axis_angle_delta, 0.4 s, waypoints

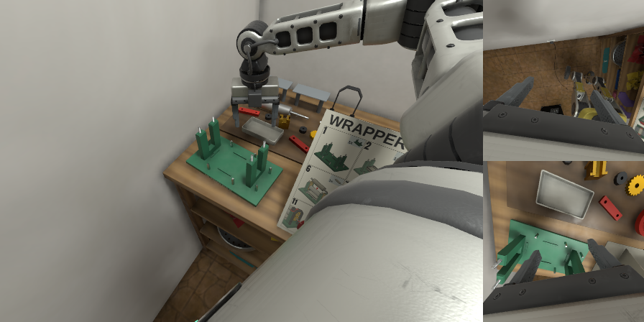R 425 -373 950, -7 -2 -100, -67 -74 6, 90. L 263 307 1148, 0 0 -100, 0 -100 0, 110. Base. Head -40 51. Camera 98 -49 1341, 48 -40 -78, -64 -77 0

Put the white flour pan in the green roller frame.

right position: 1.1 -2.9 -1.2; rotation: -0.04 -0.05 -1.00 41.5
left position: 0.0 0.0 0.0
base: 0.0 0.0 0.0
